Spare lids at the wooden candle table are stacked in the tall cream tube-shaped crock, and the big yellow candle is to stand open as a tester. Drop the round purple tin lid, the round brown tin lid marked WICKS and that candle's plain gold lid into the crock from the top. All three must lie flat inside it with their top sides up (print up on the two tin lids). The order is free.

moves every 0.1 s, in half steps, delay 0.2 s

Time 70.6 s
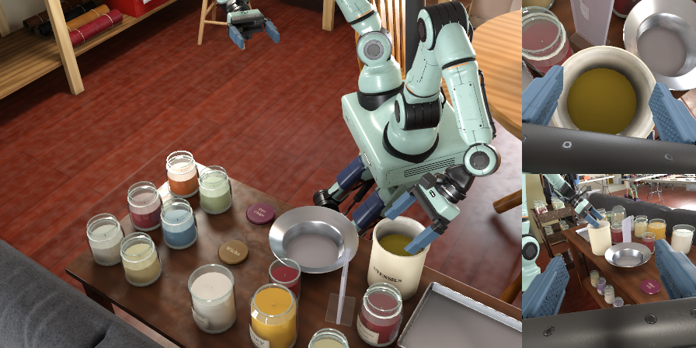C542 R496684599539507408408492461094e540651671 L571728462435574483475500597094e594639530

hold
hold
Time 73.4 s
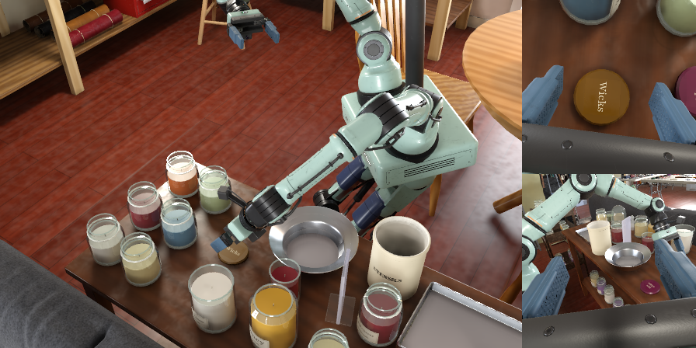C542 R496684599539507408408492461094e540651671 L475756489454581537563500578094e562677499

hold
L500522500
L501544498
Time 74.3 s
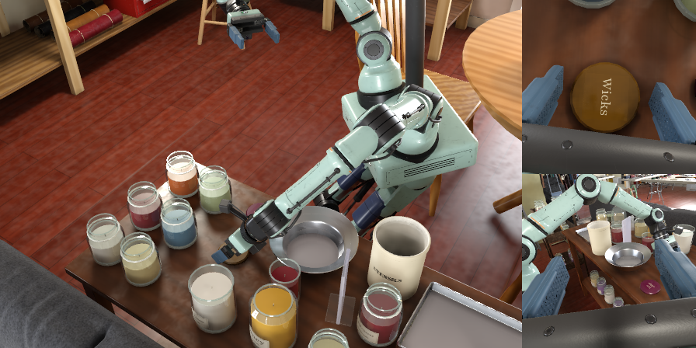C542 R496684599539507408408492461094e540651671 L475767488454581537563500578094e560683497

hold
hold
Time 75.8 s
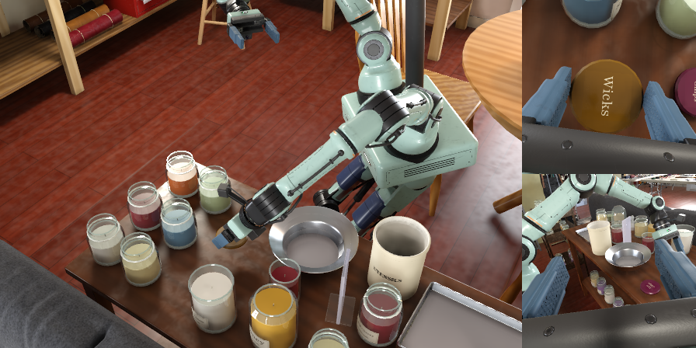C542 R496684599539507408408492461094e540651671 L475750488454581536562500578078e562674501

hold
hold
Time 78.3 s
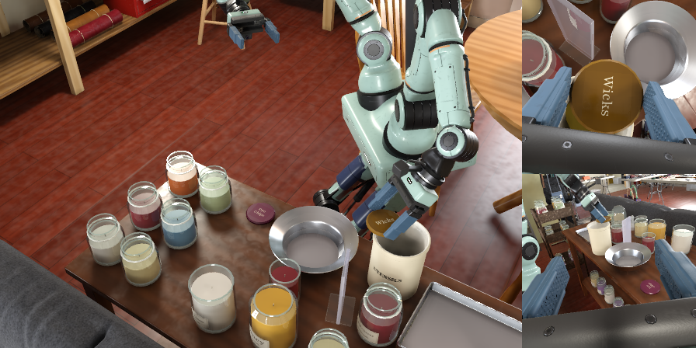C542 R496684599539507408408492461094e540651671 L565723464443581485475500597078e593637536

L512520497
L504510500
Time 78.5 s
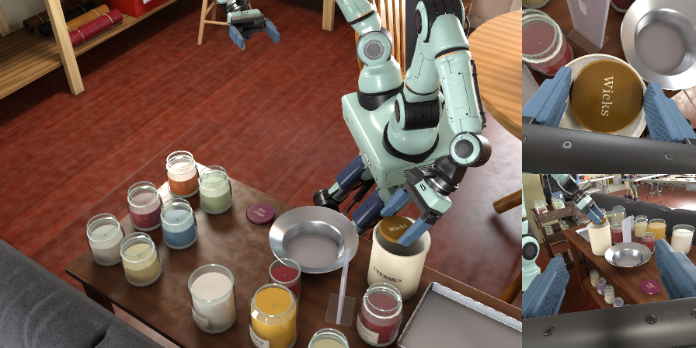C542 R496684599539507408408492461094e540651671 L569726463443581485475500597078e593638533

hold
hold
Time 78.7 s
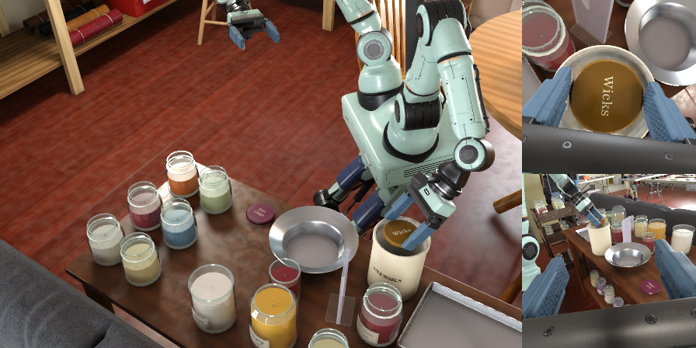C542 R496684599539507408408492461094e540651671 L570728462443581485475500597078e594639533

hold
L500500500500500500516
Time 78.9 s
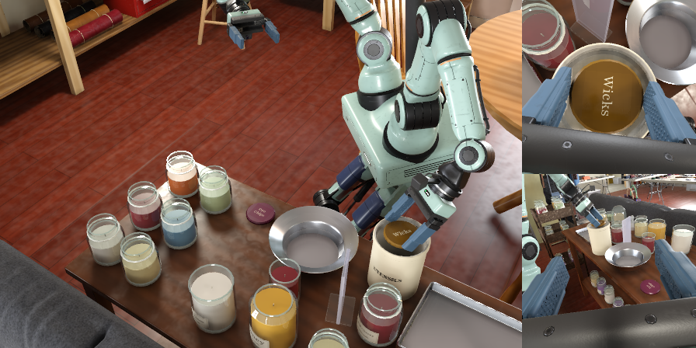C542 R496684599539507408408492461094e540651671 L570728463443581485475500597078e594639533

hold
hold
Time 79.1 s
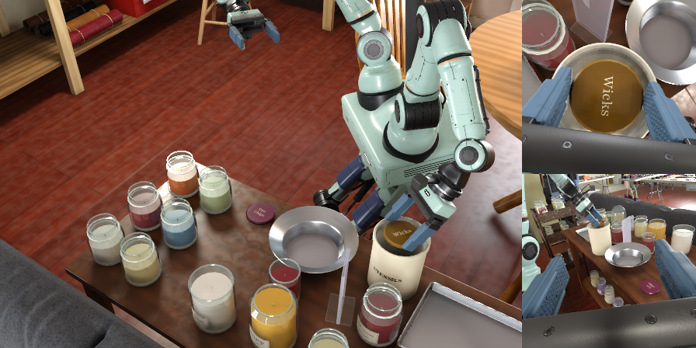C542 R496684599539507408408492461094e540651671 L570728463443581485475500597094e594639533

hold
hold
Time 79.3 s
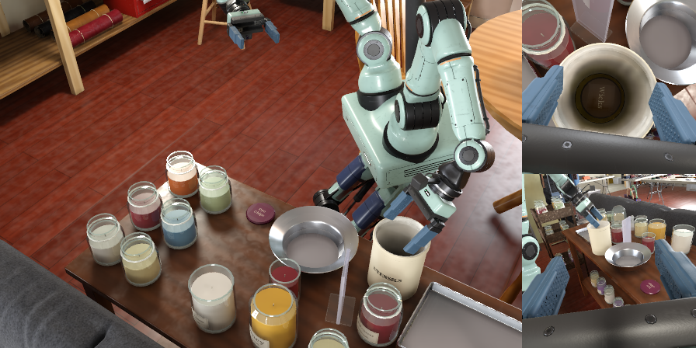C542 R496684599539507408408492461094e540651671 L570728463443581485475500597094e594639533

hold
hold
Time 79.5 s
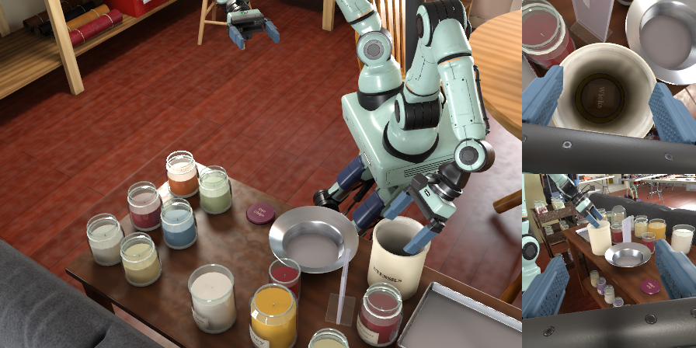C542 R496684599539507408408492461094e540651671 L570728463443581485475500597094e594639533

hold
L487488510
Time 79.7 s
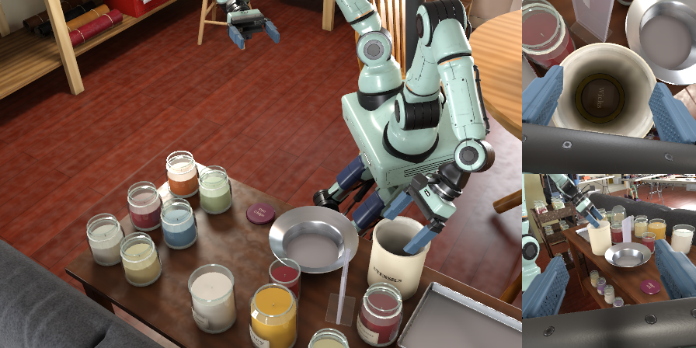C542 R496684599539507408408492461094e540651671 L570728463443581485475500597094e594639533

L469476522500498500500
L443472541500496500500
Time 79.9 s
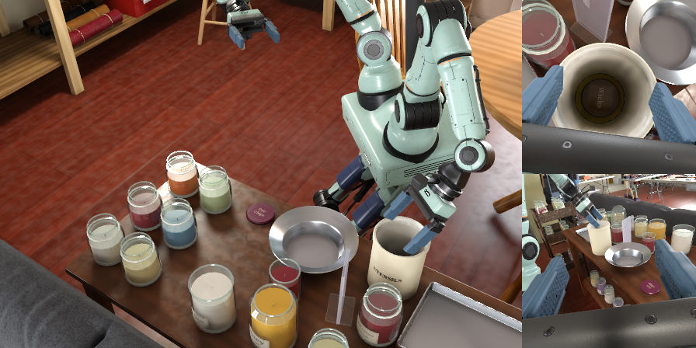C542 R496684599539507408408492461094e540651671 L570728463443581485475500597094e594638533

L421478558500494500500
L405486570499494502500e490484574
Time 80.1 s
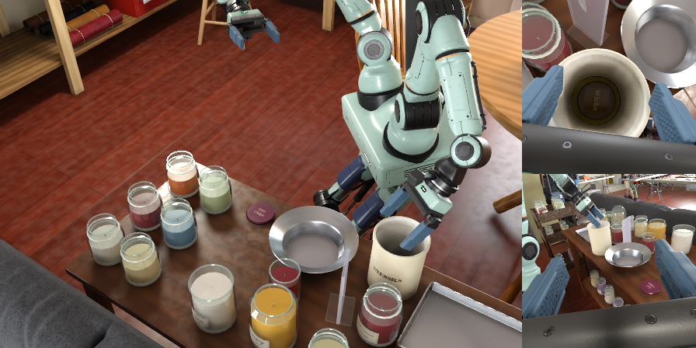C542 R496684599539507408408492461094e540651671 L566725466443581484474500596094e593637538

L397494573499492502500
L396500575499490502500
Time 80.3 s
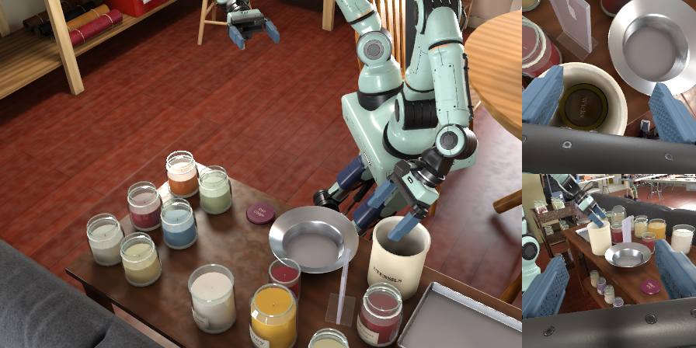C542 R496684599539507408408492461094e540651671 L556724473443580483471501596094e593635544

L396506575501488503500
L396510575500488504500
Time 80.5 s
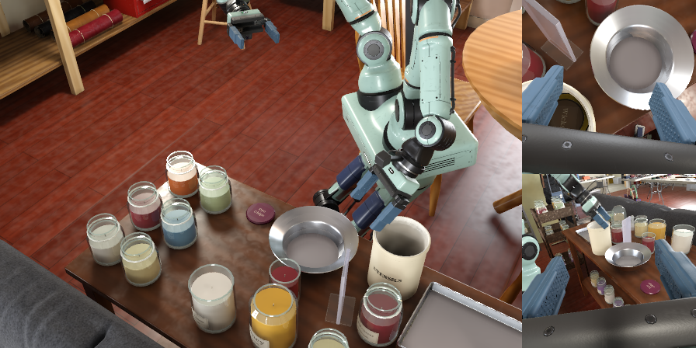C542 R496684599539507408408493461094e540651671 L549724478443580481469501595094e592634550

L396514575498488504500
L398518576498488504500
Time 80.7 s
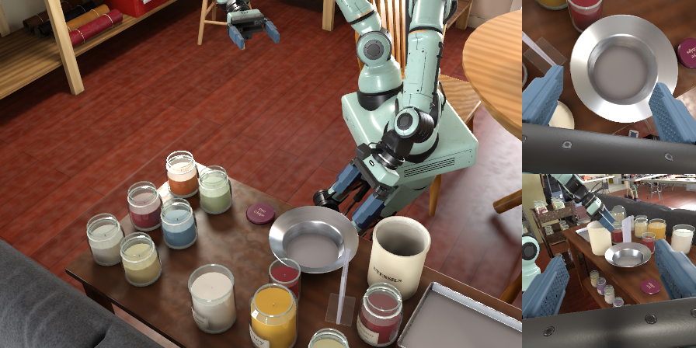C542 R496684599539507408408492461094e540651671 L540724484443580479465500594094e592634554

L399522574498488504500
L399528574498488504500e489502491
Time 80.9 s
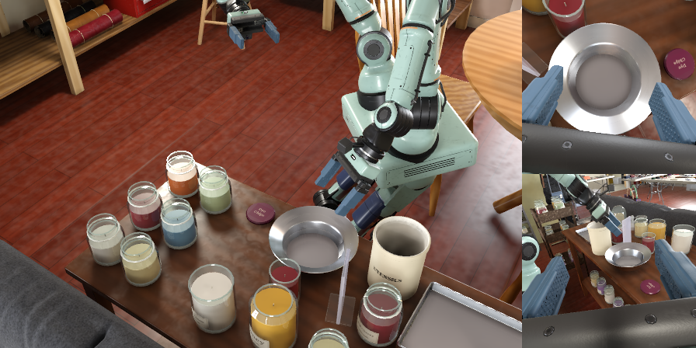C542 R496684599539507408408492461094e540651671 L530726491443579476462500592094e592634557

L400532572498488504500e486504468
L402538571499488502500e488510425
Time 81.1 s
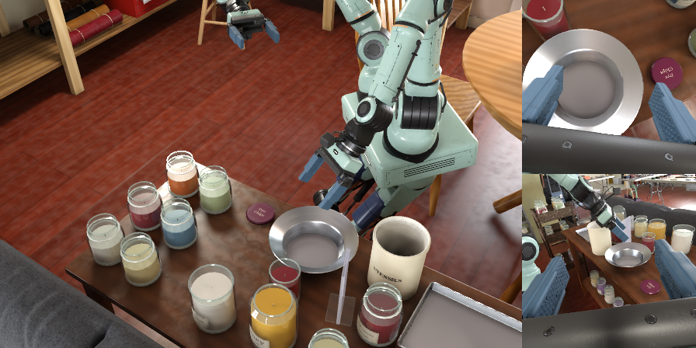C542 R496684599539507408408492461094e540651671 L521728497444578474459500591094e592634556

L405546570499488502500
L410558568499490502500
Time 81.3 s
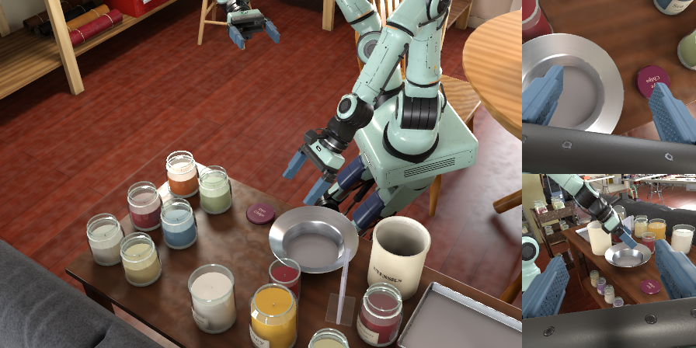C542 R496684599539507408408493461094e540651671 L513731503444578471455501589094e590634552

L412564563498490504500
L420574555
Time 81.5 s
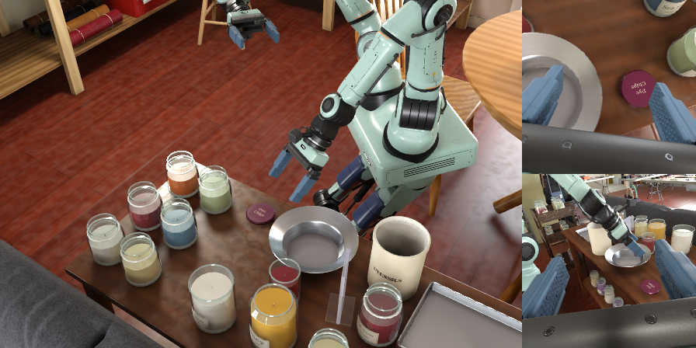C542 R496683599539507408408492461094e540651671 L505737510445578469452501588094e588637539

L435584546498494504500
L457582529
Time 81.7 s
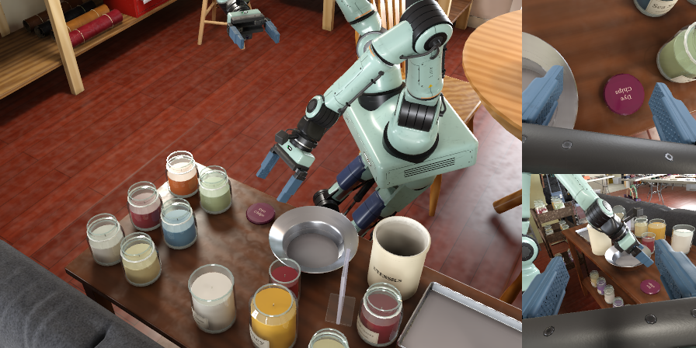C542 R496684599539507408408492461094e540651671 L496744516445577468450500586094e582644524

L478572517
L491544507
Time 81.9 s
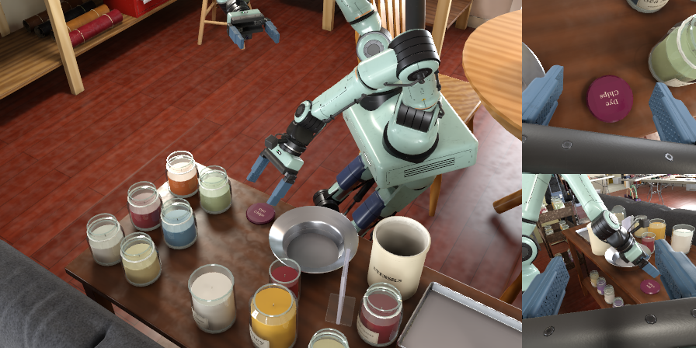C542 R496684599539507408408493461094e540651671 L493750518445577467449500586094e574654513

hold
hold
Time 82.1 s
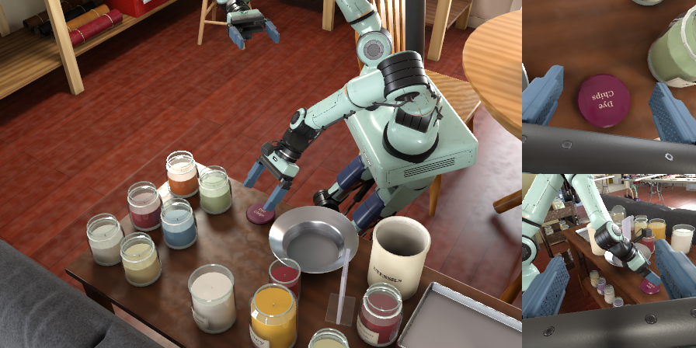C542 R496684599539507408408493461094e540651671 L492755519445576467449500586094e570660509

hold
hold
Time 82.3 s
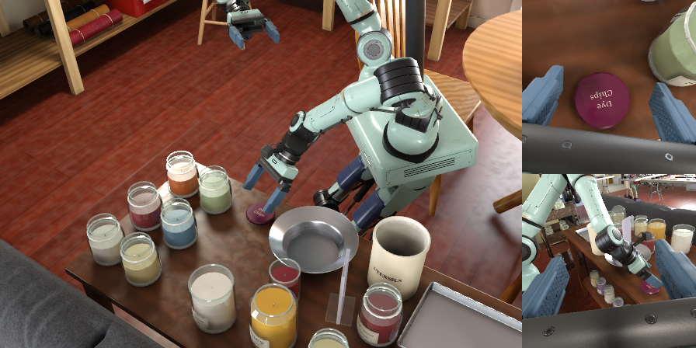C542 R496684599539507408408492461094e540651671 L492756519445576467449500586094e570660508

hold
L501500498
L502500496
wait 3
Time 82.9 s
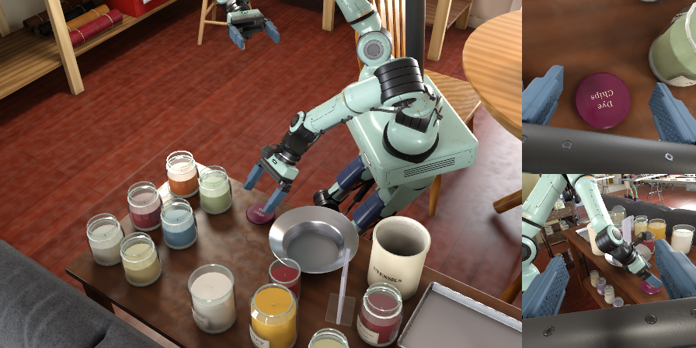C542 R496684599539507408408492461094e540651671 L492756519445576467449500586094e570660508

L499522502
L499544502
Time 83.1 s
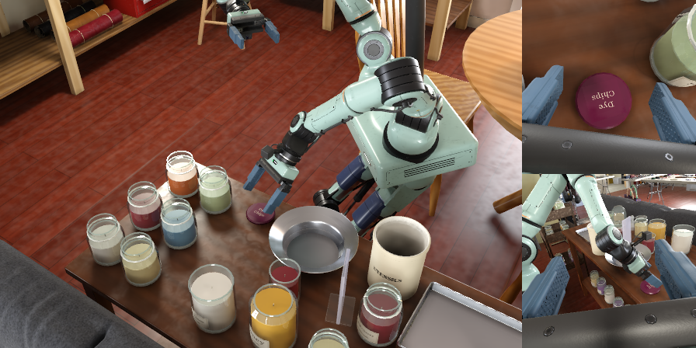C542 R496684599539507408408492461094e540651671 L492756518445576467449500586094e570660508

L499558502
L500554500
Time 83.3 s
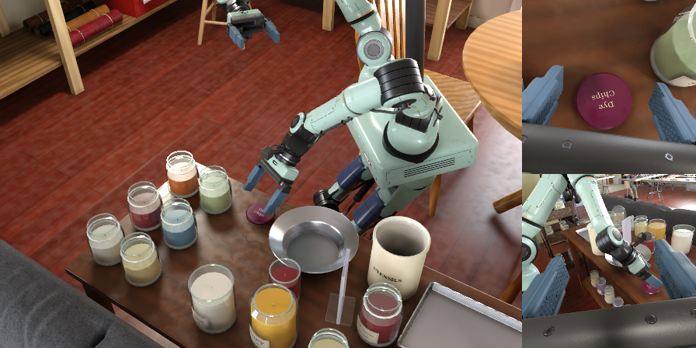C542 R496684599539507408408492461094e540651671 L492759519445576467449500586094e568663506

L500542500
L501530503
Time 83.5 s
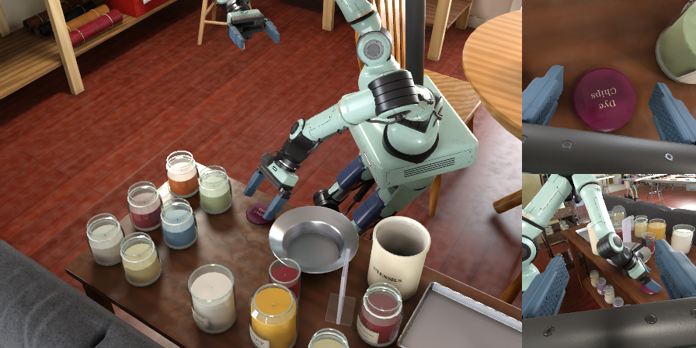C542 R496684599539507408408493461094e540651671 L492764519445576467449500586094e566667504

L500518500
L500510500
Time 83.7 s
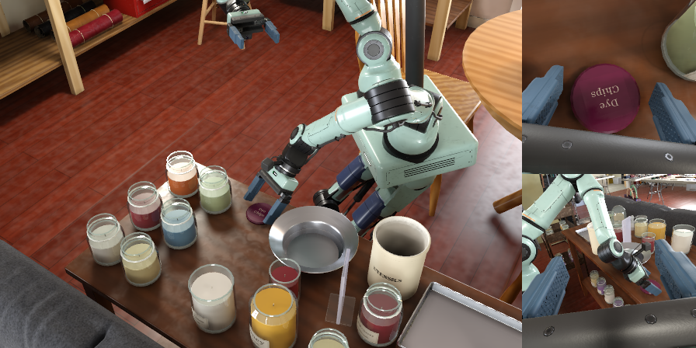C542 R496684599539507408408492461094e540651671 L492767519445576467449500586094e564670502

L500504500
hold
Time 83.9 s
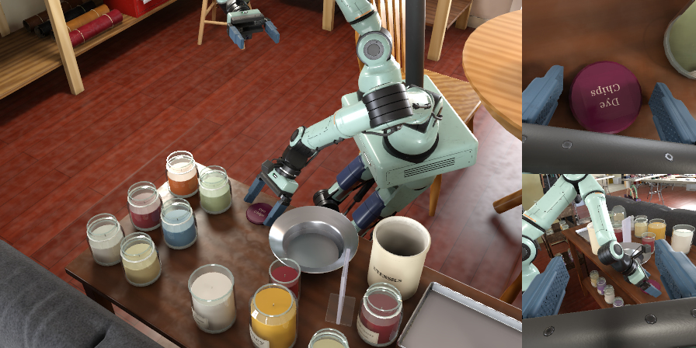C542 R496684599539507408408492461094e540651671 L492768519445576467449500586094e564671502

hold
L500500500500500500460
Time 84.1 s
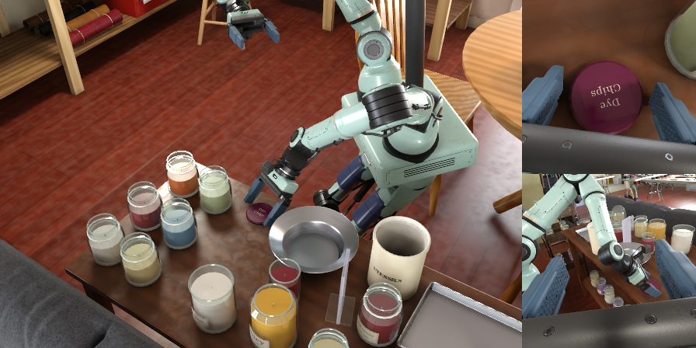C542 R496684599539507408408492461094e540651671 L492768519445576467449500586094e564672502

L500500500500500500460
L500500500502500501460
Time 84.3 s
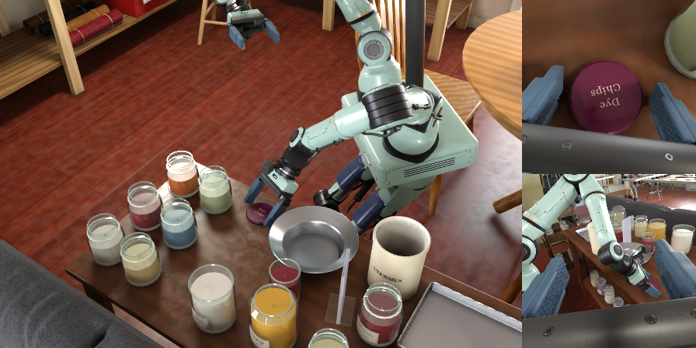C542 R496684599539507408408492461094e540651671 L492768519445576467449500586079e564672502

L500500500502500501490
L500496500500500500490
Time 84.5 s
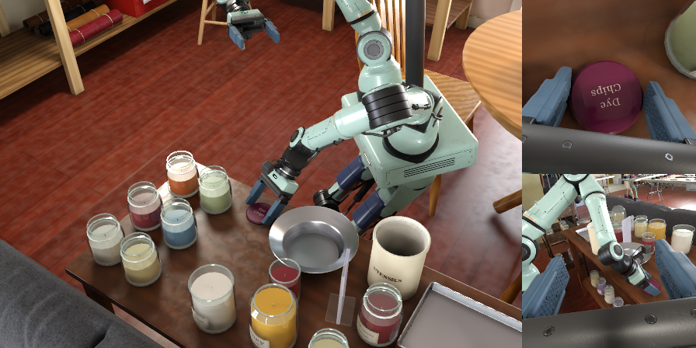C542 R496684599539507408408492461094e540651671 L492768519445576467449500586078e564672502

L500474500500500500490
L500446500
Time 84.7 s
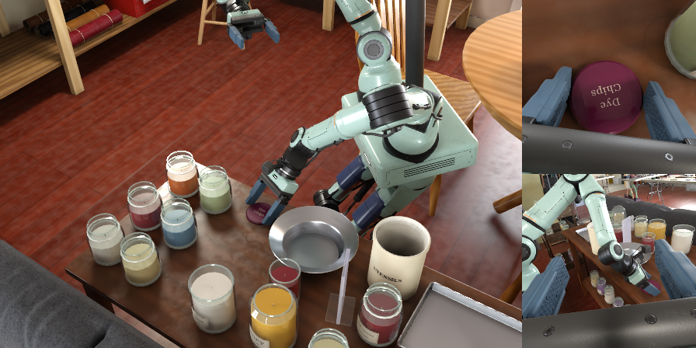C542 R496684599539507408408492461094e540651671 L492768519445576467449500586078e564671502

L500412500
L500396500
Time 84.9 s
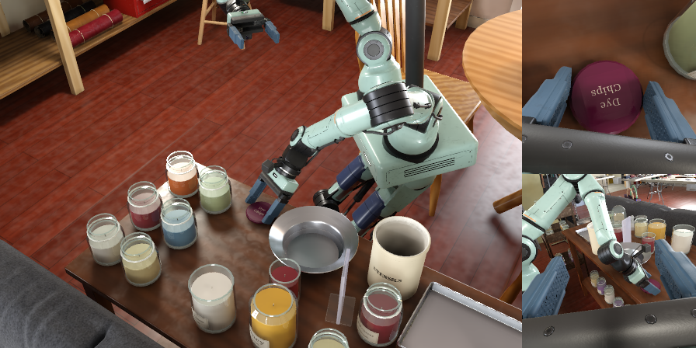C542 R496684599539507408408493461094e540651671 L492765519445576467449500586078e566668503

L499402502
L500426500
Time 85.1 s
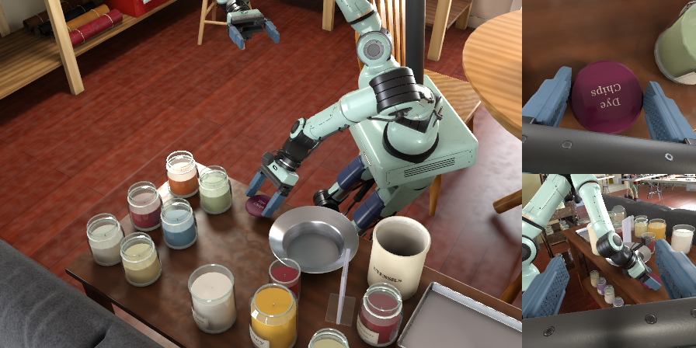C542 R496684599539507408408492461094e540651671 L492756519444576467449500586078e570659509

L500456500
hold
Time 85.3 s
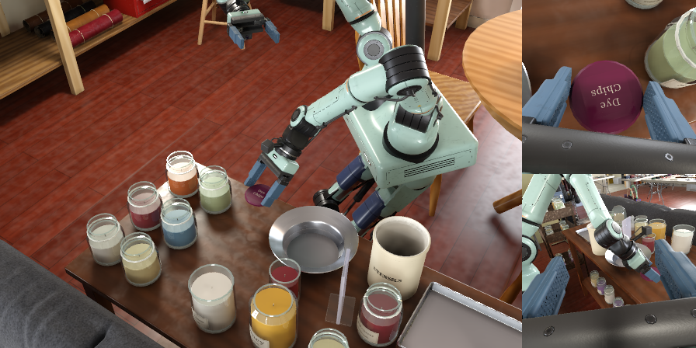C542 R496684599539507408408492461094e540651671 L492748519444576467449500586078e574653514

hold
hold
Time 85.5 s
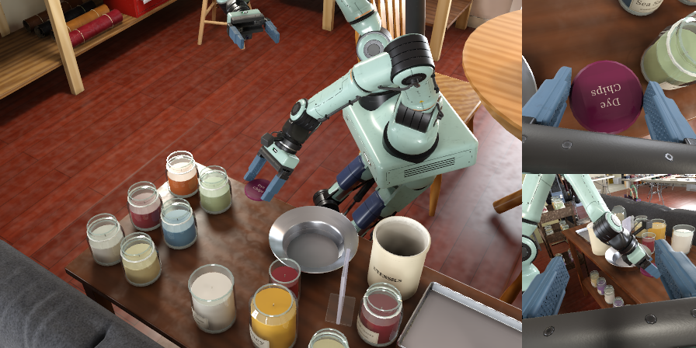C542 R496684599539507408408492461094e540651671 L492746519445576467449500586078e576651516

hold
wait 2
L499502502
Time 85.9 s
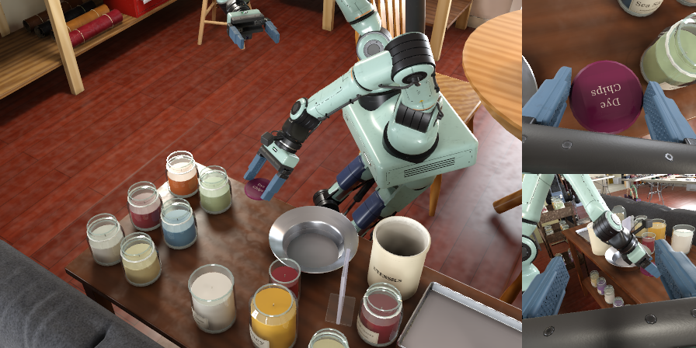C542 R496684599539507408408492461094e540651671 L492746519445576467449500586078e576651516

hold
hold
hold
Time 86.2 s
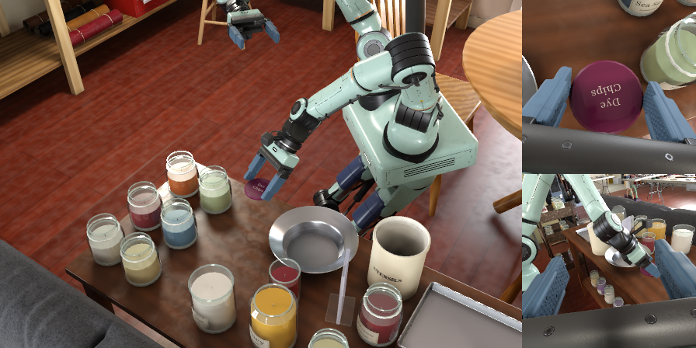C542 R496684599539507408408492461094e540651671 L492746519445576467449500586078e575651516

L508484492
L520466484500498500500
L541446470500492500500
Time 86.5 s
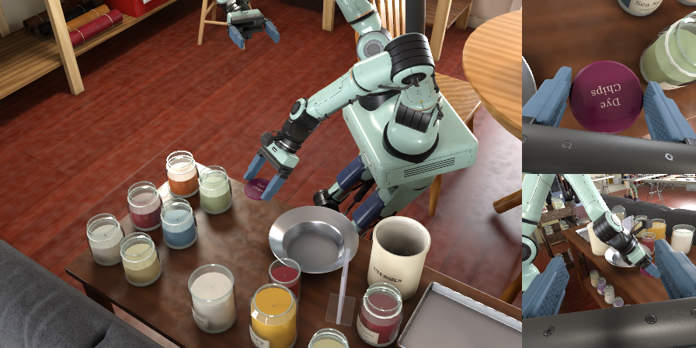C542 R496684599539507408408492461094e540651671 L492746519445576467449500586078e576651517

L560436456501486498500
L579434442499480497500
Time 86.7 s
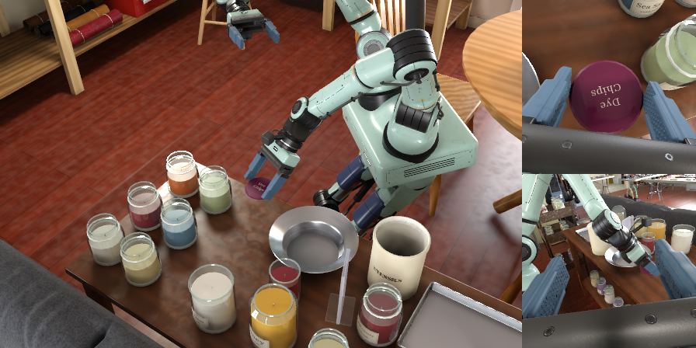C542 R496684599539507408408493461094e540651671 L494743517445576467448500585078e580646522

L589440434499474497500
L596448428500470500500
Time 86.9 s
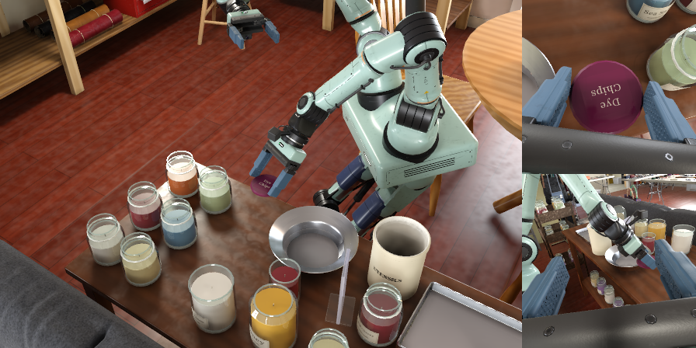C542 R496684599539507408408492461094e540651671 L499737513447577464444500583078e587639534

L599454425500466500500
L603462422499464502500
